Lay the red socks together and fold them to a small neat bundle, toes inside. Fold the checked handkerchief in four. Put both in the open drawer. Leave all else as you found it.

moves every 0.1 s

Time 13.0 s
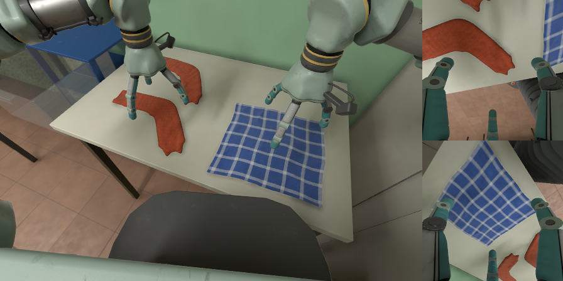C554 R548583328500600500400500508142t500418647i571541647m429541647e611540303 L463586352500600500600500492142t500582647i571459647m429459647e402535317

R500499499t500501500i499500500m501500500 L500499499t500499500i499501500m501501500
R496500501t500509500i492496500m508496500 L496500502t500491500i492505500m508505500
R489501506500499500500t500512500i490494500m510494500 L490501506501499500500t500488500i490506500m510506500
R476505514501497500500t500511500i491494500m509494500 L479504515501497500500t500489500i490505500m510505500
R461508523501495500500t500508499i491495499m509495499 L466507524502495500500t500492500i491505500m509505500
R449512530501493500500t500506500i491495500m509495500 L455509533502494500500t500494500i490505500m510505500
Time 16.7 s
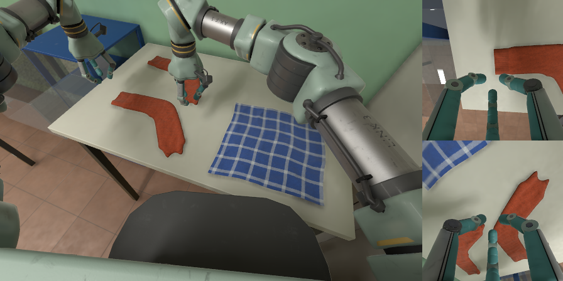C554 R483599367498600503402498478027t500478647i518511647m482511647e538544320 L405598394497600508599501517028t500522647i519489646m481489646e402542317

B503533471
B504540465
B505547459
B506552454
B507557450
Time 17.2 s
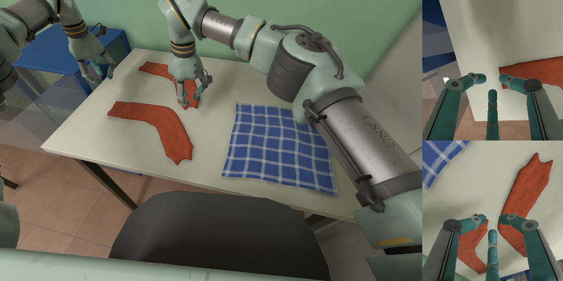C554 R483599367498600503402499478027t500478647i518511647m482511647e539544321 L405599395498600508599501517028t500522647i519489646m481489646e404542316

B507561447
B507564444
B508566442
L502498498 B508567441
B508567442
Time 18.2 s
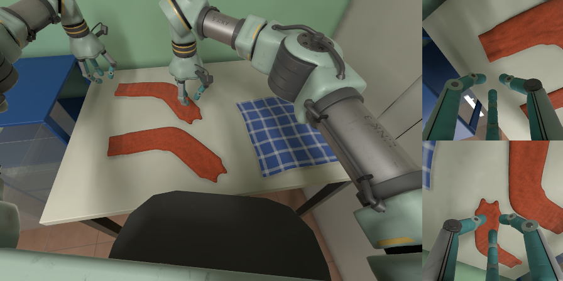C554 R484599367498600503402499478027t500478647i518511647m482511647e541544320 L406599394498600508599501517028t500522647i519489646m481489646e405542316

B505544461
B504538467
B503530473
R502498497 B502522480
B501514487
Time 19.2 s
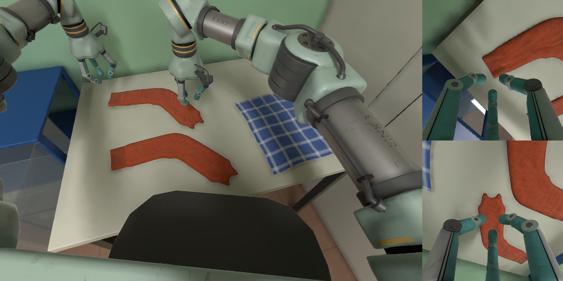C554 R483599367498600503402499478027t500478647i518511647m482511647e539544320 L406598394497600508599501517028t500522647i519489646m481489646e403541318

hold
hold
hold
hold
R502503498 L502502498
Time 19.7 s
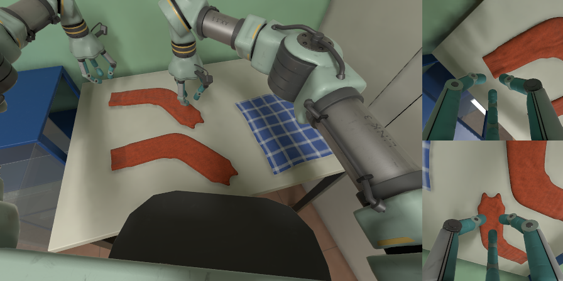C554 R483599367498600503402499478027t500478647i518511647m482511647e539544320 L406599394497600508599501517028t500522647i519489646m481489646e403542318

R502509498 L502509498
R502520499 L502520499
R503529499501500501500 L503529499501500500500
R503537500 L504537500501501501500
R503541499 L504540500
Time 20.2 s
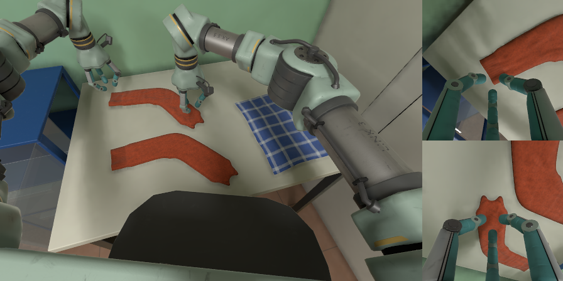C554 R484609367498600503402498478027t500478647i518511647m482511647e540550320 L406609395497600509599501517028t500522647i519489646m481489646e403546318

R503539499501500501500 L504539500501501501500
R503535499 L504535499
R503527499 L503527499
R502521498 L502519498501500500500
R501513498 L502512498
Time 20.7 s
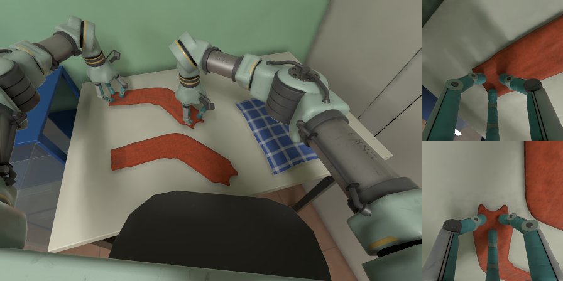C554 R484622367497600504402498478027t500478647i518511647m482511647e541559320 L407621395497599510599502516028t500522647i519489646m481489646e404554319

R501508498 L501507498
hold
hold
R501501499i501501500 Lm499500501
hold
Ri502501500
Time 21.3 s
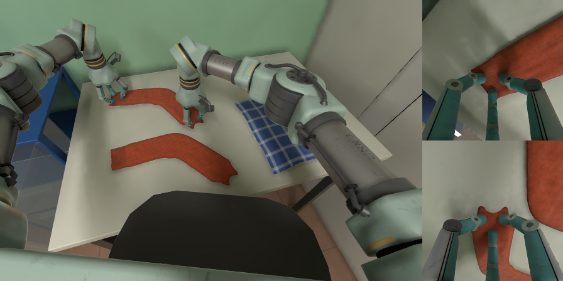C554 R484623368497600504402498478027t500479646i518511646m482511647e541560320 L407623396497599510599502516027t500522647i519489646m482489646e404555319

hold
R500501499t500504501i497498501m505497500 L502501498t500495500i496502500m503502501
R499502500 L503501499
R499502501t500504500 L505502499t500495500i496502500m503502500
R498503502t500505500i496497500m505497500 L505502499t500495500i496503500m503502500
R498503502t500505500i496498500m505497500 L505502499t500495500i496503500m503502500
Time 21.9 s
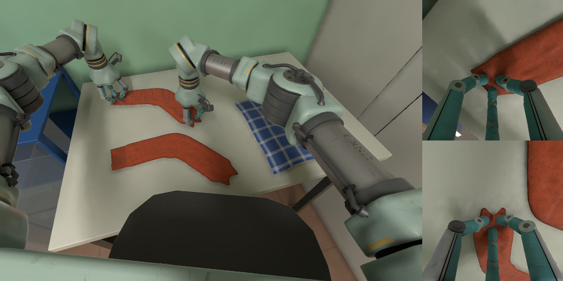C554 R483623369497600504402498478014t500485646i514508646m487508647e539560320 L408623396497599510599501516015t500515646i514492647m487492646e404556320

R498502502t500505500i496498500m505497499 L505501499t500496500i496503500
R498502502t500504500i496498500m505497499 L505501499t500496500i496502500m502502501
R498502502t500504500i496498500m505497499 L505501499t500496500i496502500m502502501
R498502502t500504500m504497500 L505501499t500496501i496502500m502502501
R498502502t500504500i496498500m504497500 L505501499t500496501i495503500m503503501
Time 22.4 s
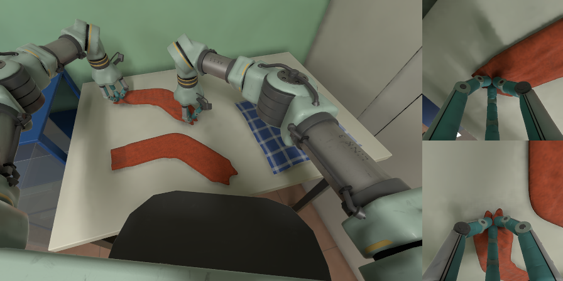C554 R482623370497600504402498478005t500490647i510505647m492505647e536560320 L409623396497599510599502516004t500508647i510494647m491493646e405556320

Rt500499500i495498500m505497500 L505501499t500496500m503503500
Rm501499499 Lt500495500i494503499m504504500
R500501499t500502499i498499499m503498498 L503500498t500494499i493504499m500502499
R502498498t500514494i486493491m515491490 L503497497t500499499
R503491495t500524487i474486480m527485479 L503491493i493505499
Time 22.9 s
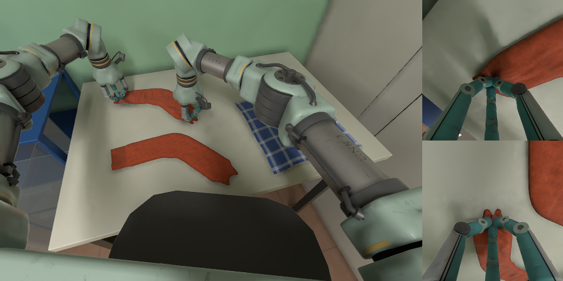C554 R482623370497600504402498478003t500490647i508505647m493505647e535559319 L411622396497599510599502516001t500506648i506496649m491492648e405555320

R505481490500499500500t500530479i467481469m535480467 L504481488t500487493i485509489m515512491
R508473483500498500500 L506473479499498500500t500476486i474515477m527518480
R513468475500496500500t500528480 L510468469499496499500t500468478i466520464m535522468
R517469468499495499500i468481470 L512469460498495499500i467520465
R519471464499493499500 L514471454497494498500i468521466
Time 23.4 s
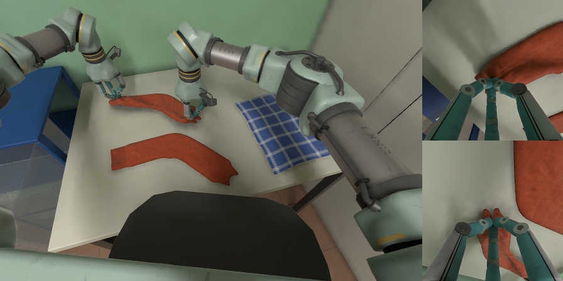C554 R486613362497600504403498474002t500492647i508505647m493506647e545554321 L414613386497600509598501520000t500505647i503495647m493493647e396549314

R517476466498494499500 L513476457496494499500t500471479
R514482473498495499500 L510481466497494499500
R509488482 L507488477
R505493490499498499500
hold
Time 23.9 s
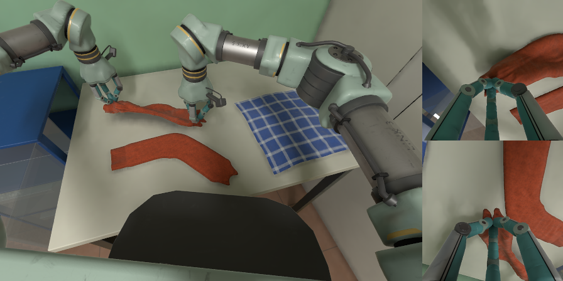C554 R490607354498600502405499469001t500492647i507505646m493506647e555550322 L417607375497600506597501526000t500505647i503495647m493493647e388545308

L501498498499500499500
hold
hold
hold
hold
R503499495 L503498493
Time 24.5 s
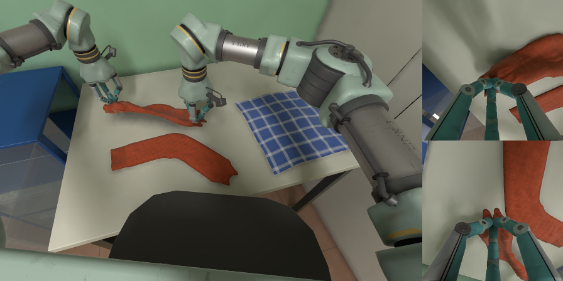C554 R490607354499600502405499469001t500492647i507505646m493506647e555550322 L417607375498600505597500526000t500505647i503495647m493493647e388545308

R506499489500499500500 L505498486500499500500
R511499479 L509498474499498500500
R515499470500498500500 L512498463499497500500
R519499463499497500500 L514498453499497500500
R521499459499496500500e528508498 L516498447499497499500e486502487
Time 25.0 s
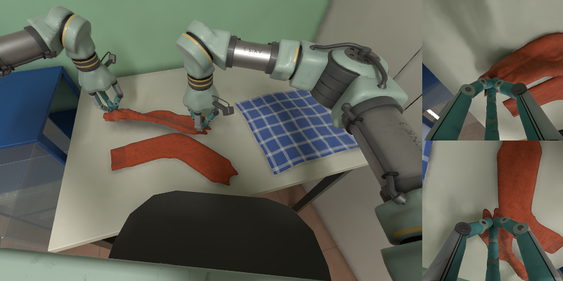C554 R495607345499600502406499466001t500492647i507505646m493506647e561551322 L421607363498600504596501528000t500505647i503495647m493493647e383546303

R522498457499496500500e528509497 L516498445498497499500e482506481
R522499457499496499500 L517498444498497499500
R522499457499497499500 L517499444498496499500
R521499457499497499500 L517499445498496499500
R520501459499497499500 L516502449
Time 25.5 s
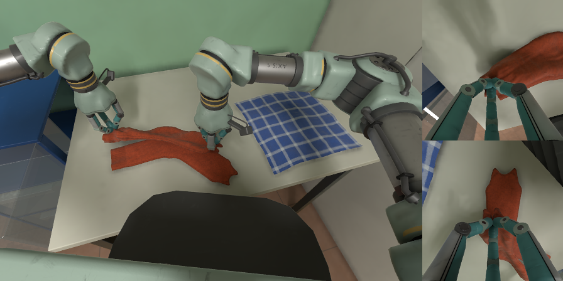C554 R503607328499600501408500462001t500492647i507505646m493506647e572553321 L427607342499600502594500533000t500505647i503495647m493493647e375548295

R519505463499497500500 L514505454498497499500
R515513470 L511513463
R512520478499499500500 L508519472
R508525484 L506524481
R506526488 L505525486
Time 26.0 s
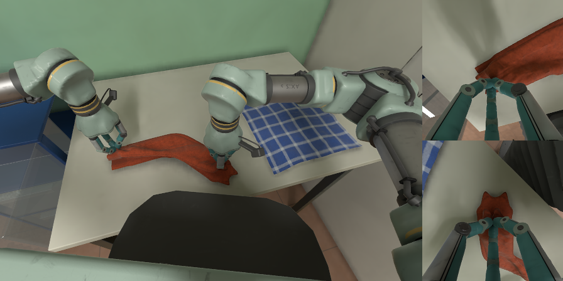C554 R508614318500600500408500460001t500492647i507505646m493506647e578558319 L431614329500600500594500535000t500505647i503495647m493493647e372551291

R504521491 L504521490
R503515493 L503515493
R503508496
hold
hold
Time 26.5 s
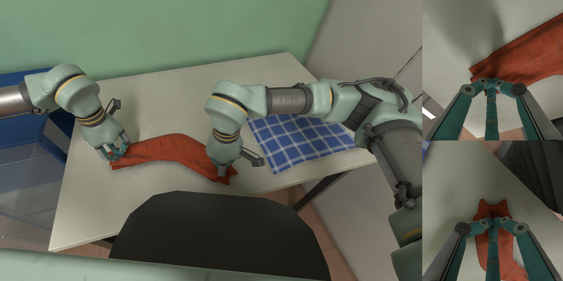C554 R509619316500600500408500460001t500492647i507505646m493506647e579563318 L431619327500600500594500535000t500505647i503495647m493493647e372554290

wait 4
L500499500
hold
hold
Li468521467
hold
hold
hold
Rt500523484i472483475m530481473 Lt500475482i472519472m530520473
Rt500504494i490494490m511492489 Lt500493492i490509487m513511488
Rt500482499i514508499m486507498 L500498499t500514500i512496498m492498498
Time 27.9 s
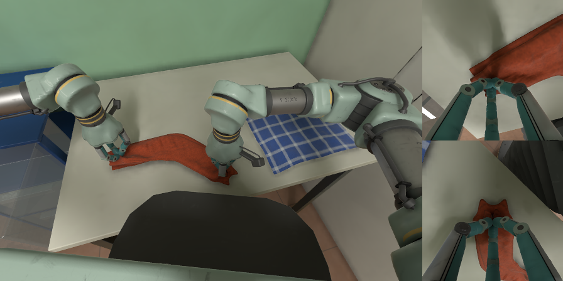C554 R509619316500600500408500460002t500491647i508505646m493505647e579563318 L431619328500600500594500535000t500505647i503495647m492493647e372554290

Rt500475500i523514500m476513500 Lt500519500i521490500m484493500
Rt500472502i526516502m473515502 Lt500521500i523488502m482491501
Rt500485501i516509502m483509502 Lt500514500i515492502m487493502
Rt500496500i506503500m494503500 Lt500506500i506497501m495497501
Rt500501500
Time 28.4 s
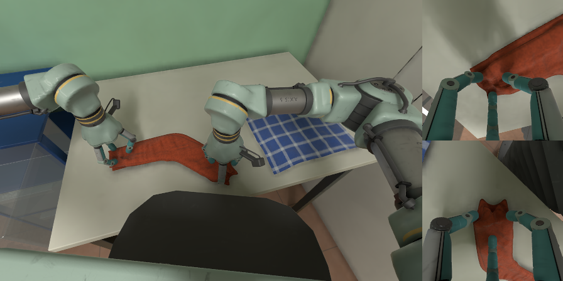C554 R509619316500600500408500460057t500463646i531518646m469518646e579563318 L431619328500600500594500535041t500529646i525486646m475486647e372554290

R501499498i499500500m501500500 L500499498
R502499497 L499499498t500499500
R503499497 L498499498
R504499497 L497499498
R505499497 L497499498
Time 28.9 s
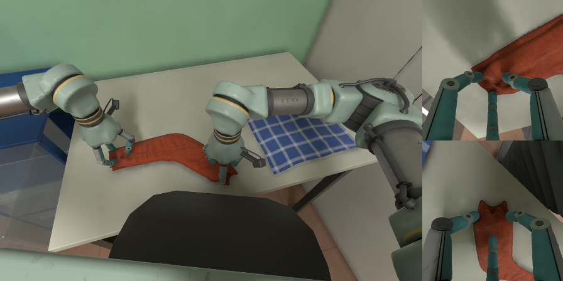C554 R510619316500600500408500460055t500464646i531518646m469518647e580563318 L430619327500600500594500535041t500528646i525486647m475486647e371554289

R505499497 L497498498
R504497497 L497497498
R504495497 L497495498
R503490497 L499490498500498500500
R503485497 L501484499500496500500
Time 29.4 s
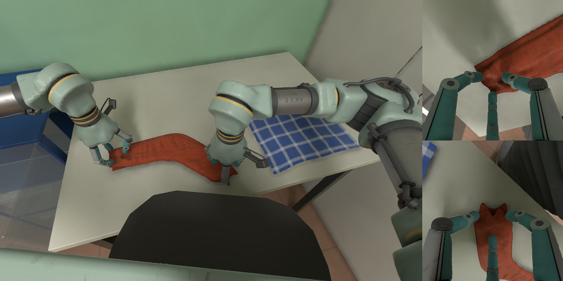C554 R511618315500600500408500460055t500464646i531518646m469518647e581563318 L429618327500600500593500536040t500528646i525486647m475486647e371554288

R503483497500499500500 L506482500500489500500
R504485497 L512485502500480500500
R504490497500498500500 L519490504500471500500
R504496497500498500500 L523496506500464500500
R504499497500498500500 L526498507500460500500
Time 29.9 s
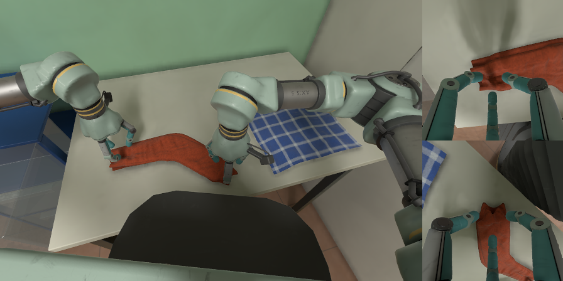C554 R512614314500600500409500458055t500464646i531518646m469518647e582559318 L433614328500600500580500560040t500528646i525486647m475486647e373553292

R504500497500498500500 L527500507500458500500
R503500497500498500500 L527500507500458500500
R503501497500498500500 L525500507500459500500
R503501498500498500500 L522500506500464500500
R503500498 L517500505500472500500
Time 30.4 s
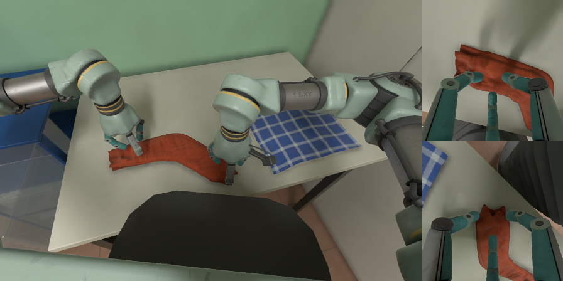C554 R513614314500600500410500456055t500464646i531518646m469518647e583560318 L444614332500600500532500595040t500528646i525486647m475486647e380557300

L512500502500482500500
R502499498500499500500
hold
hold
hold
Lt500491500i511494500m508505500
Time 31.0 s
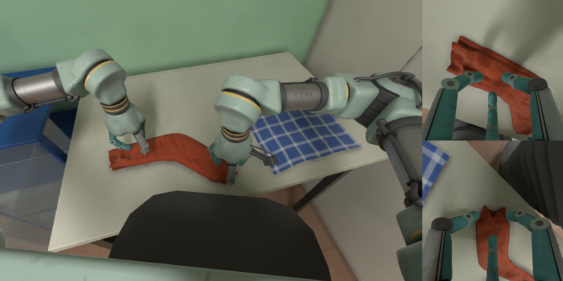C554 R514614313500600500411500455055t500464646i531518646m469518647e583560318 L446615332500600500521500598040t500528646i525486647m476486647e382559303

Lt500488500i514492501m509505500
Lt500489500i514492501m509505500
R500499499 Li514492499m506504499
Li511494499
Lm502501500
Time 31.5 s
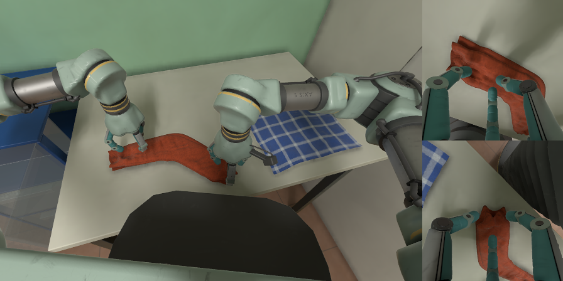C554 R513614313500600500411500455055t500464646i531518646m469518647e583560318 L446615332500600500521500598039t500515646i545474647m486492646e382559303

hold
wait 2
R501502499 L501502499500499500500
R501507499 L501506498500498500500
R501514499500501500500 L501513498500497500500
R501518499 L501517498500497500500
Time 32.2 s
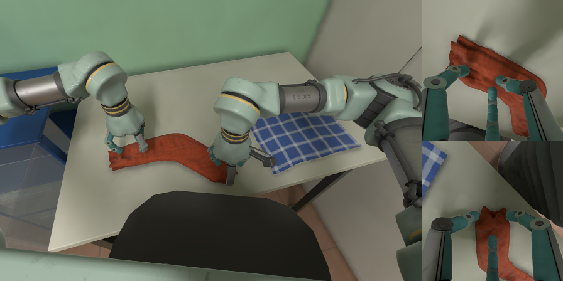C554 R513616313500600500411500455055t500464646i531518646m469518647e583561317 L446616332500600500520500598041t500515646i547473647m486492647e382560302

R500519499 L501518498
R500516499 L501515499
R500512498 L501511499
R501507499 L501506499
R501503499 L501503498500499501500
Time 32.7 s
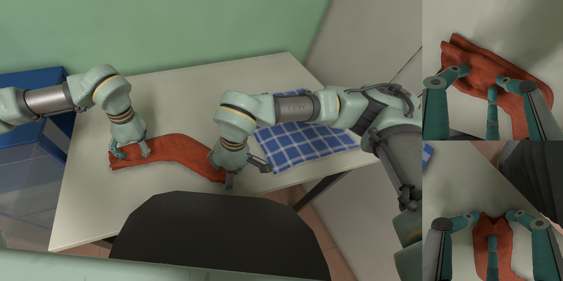C554 R513623313500600500410500456055t500464646i531518646m470518646e583565317 L446622332500600500518500598041t500515646i547473647m486492647e383563302

hold
hold
L500500499500500500500
Rm499500501
hold
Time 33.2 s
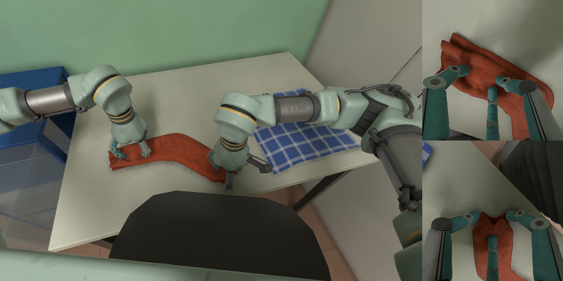C554 R513623314499600500410499455055t500464646i531518646m470517646e583566317 L446623332500600500517500599040t500515646i547473647m487492647e383563302

Rm498501501 Lt500489498i485508500m509506497
Li492504503
Li492504503m508505498
Rm498501502 Li492504503
L501501499i490505501
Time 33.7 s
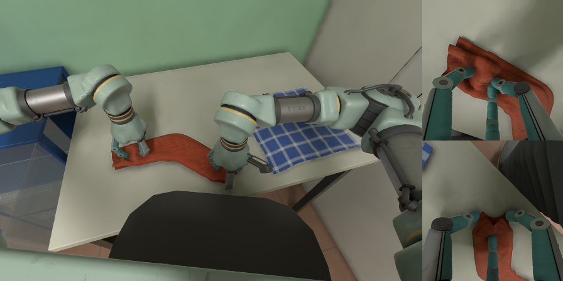C554 R513623314499600500410499455055t500464646i531518646m470518646e583566317 L446622332499600500517500599023t500506645i539478649m493495646e383563303

Rm497501502 Li488506501
Li488507500
Li488507500
Li488507499
Li488507499
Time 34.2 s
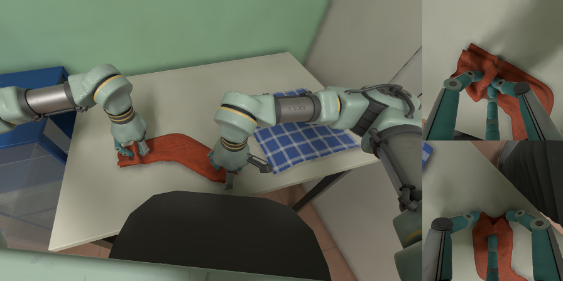C554 R513623314499600500410499455055t500464646i531518646m470517647e584566317 L446622332499600500517501599012t500506645i525486649m494496646e383563303

Li488507498
Li488506498
Li488506497
Rm496502501 Li488507496
Li488507496
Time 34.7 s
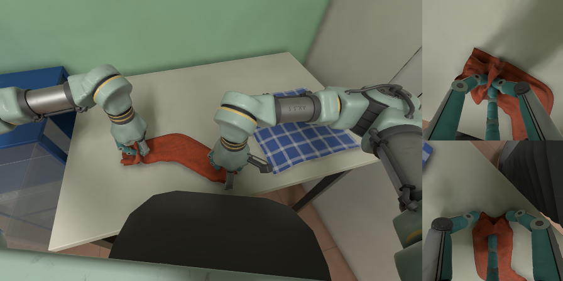C554 R513623314499600500410499455055t500464646i531518646m470518646e584566317 L446622332499600500517500599005t500507646i514492648m493496646e383563303

hold
hold
R500502500t500505500i496498500m503498501
R499502501m504498500
R498502501i496498500 L501500499
R498502501t500504500i496497500m504497500
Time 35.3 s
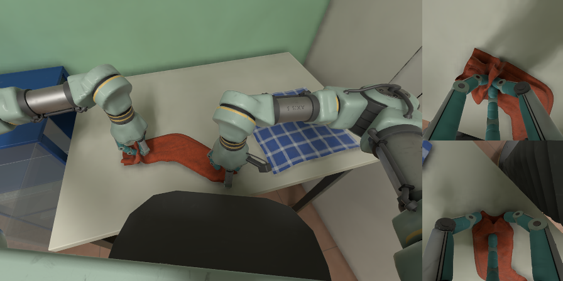C554 R513623314499600500410499455046t500469646i527516646m473516646e583566317 L446622332500600500517500599004t500507646i514493648m493497646e383563303

R498501501t500504500
R498501501t500504500i496498500m503498501 L501499499
R498501501t500504500i496498500
R498501501t500504500i496498500m502498501
R498501501t500504500i496498500m502498501 L501499499
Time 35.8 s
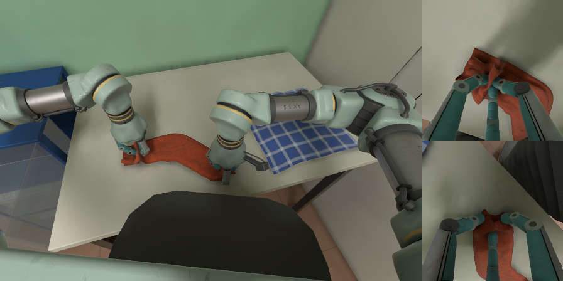C554 R511623315499600500410499455034t500475646i522513646m478513646e582565317 L446622332500600500517500599004t500507646i514493648m493497646e383563303

R497501501t500504500i496498500m502498501 L501498499
R497501501t500504500i496498500m502498501
R497501501t500504500i496498500m502498501
R498501501t500504500i496497500m502499501
R498501501t500504500i496497500m502499501
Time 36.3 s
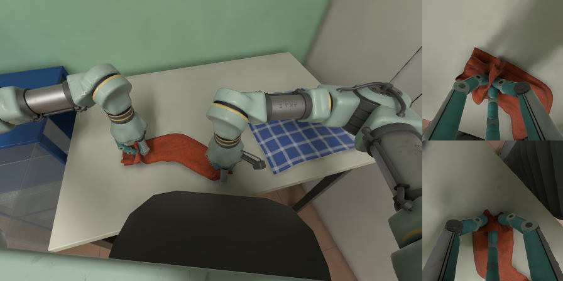C554 R510623316500600500410500455024t500481646i518510647m483510645e580565318 L446622332500600500517500599004t500507646i513493648m493497646e383563302

R498501501t500505500i495497500m502499501
R497501501t500505500i495498500m502499501
R497501502t500505500i495498500m502499501
R497501502t500505500i495498500m502499501
R497501502t500505500i494498500m502499501
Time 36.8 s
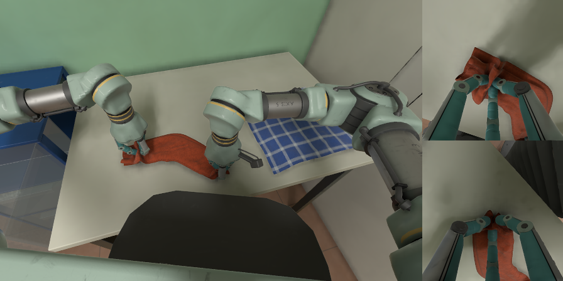C554 R508623317500600500410500456012t500487647i513507647m487507646e579565318 L446622332500600500517500598004t500507646i513493648m493497646e383563303

Rt500506499i494497499m502499501
R498501501t500506499i498500499m503499501
Rt500506499m503499501
R498498501t500501499m504498500
R497494502t500503499i497499499m501500500
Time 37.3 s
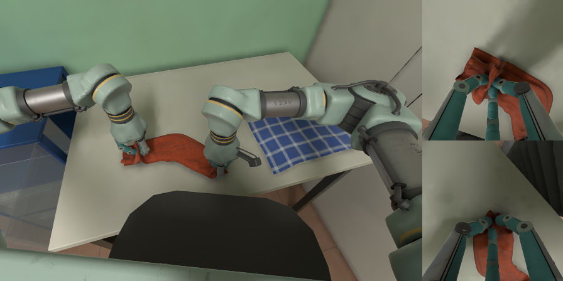C554 R507622317500600500410500456009t500490647i513507647m490506647e578565319 L446622332500600500517500599004t500507646i513493648m493497646e383563302

R492487504t500513493i483491491m513493492
R488479507t500523486i471484480m525486481
R483474511t500528480i465480470m532481471
R479473513m531481472
R476477516i468481471
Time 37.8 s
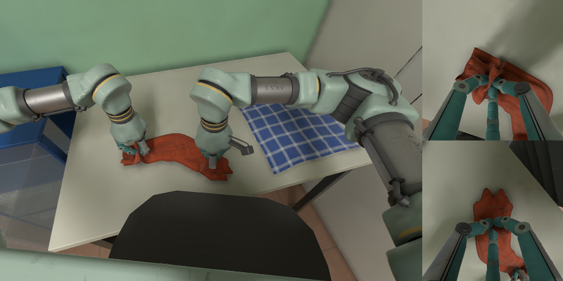C554 R502615321500600500410500456003t500493646i509505646m491506646e573560320 L446622332500600500517500599004t500507646i513493648m493497646e383563302

R473481517
R472487519
R470493520
R470500520
R471507519
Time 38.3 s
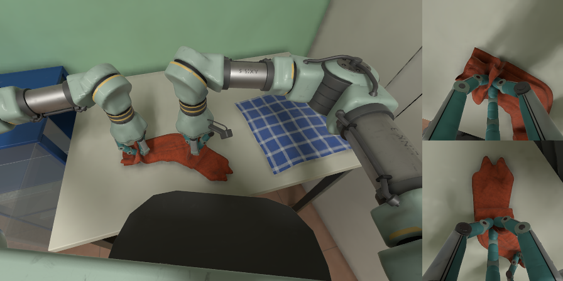C554 R490611329500600499410500456003t500493646i509505646m491506646e561555322 L446622332500600500517500599004t500507646i513493648m493497646e383563302

R474514517
R478518514
R484517510
R490513507
R495507503
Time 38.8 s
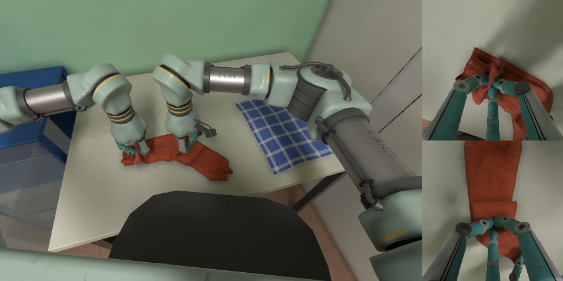C554 R482617334500600499410500455003t500493646i509505646m491506646e552558322 L446622332500600500517500599004t500507646i513493648m493497646e383563302

hold
R500500499501500501500
hold
hold
hold
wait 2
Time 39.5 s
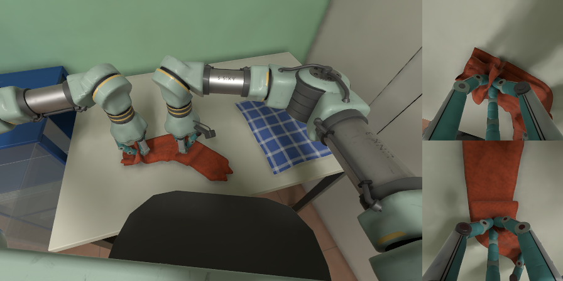C554 R482618335499600500410499456003t500493646i509505646m491506645e551559322 L446622332500600500517500598004t500507646i513493648m493497646e383563302

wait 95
Rt500521485i473484477m526484478
Rt500504495i489494491m510493492
R500498500t500488500i506504499m493503500
Rt500484501i511507501m489506502
Rt500484502i512508502m488507503
Rt500492501i510506502m491506502
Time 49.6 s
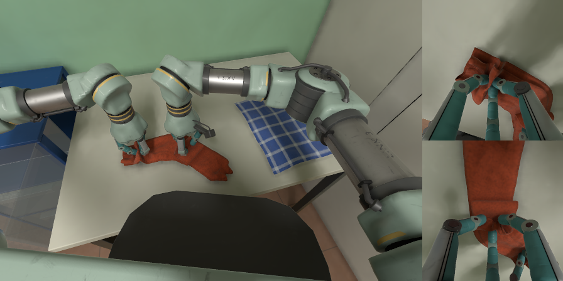C554 R482618335499600500410499456029t500476647i519511647m481511647e551559322 L446622332500600500517500598004t500507646i513493648m493497646e383563302

Rt500498500i503502500m497502500
Rt500501500
Ri498499500m501499500
R500498499t500502499i498499499m503498499
Rt500505498i493496497m508496497
R499497500t500508497i490494495m511494495
R499497501i492495497m508495497
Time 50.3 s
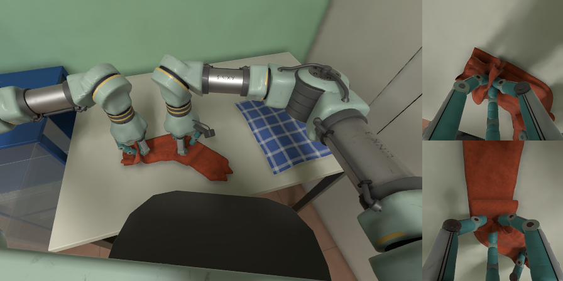C554 R481618335499600500410500456020t500481645i516509644m485509644e551559322 L446622332500600500517500598004t500507646i513493648m493497646e383563302

R498497501t500503499i497498499m503498499
R499495500t500499501i501501501m499501501
R500492499i502502502m498502502
R504485496t500498502i502502502m497502502
R510478492t500498501
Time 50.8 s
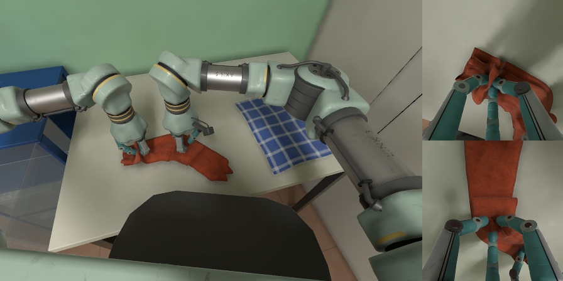C554 R481616335499600500410500455018t500482645i515508645m486508645e550557322 L446622332500600500517500599004t500507646i514493648m493497646e383563302

R521478485i501501501
R533482476
R544492468t500497501i503502501m497502501
R552500462t500496501i504502501m495503501
R553508461i504502501
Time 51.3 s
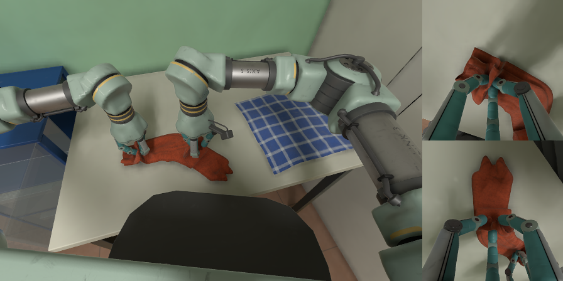C554 R493611326499600501410499456025t500479646i517510646m483510646e564555322 L446622332500600500517500598004t500507646i514493648m493497646e383563302

R549515464
R539521471499500499500
R528526479
R517526487
R509523493
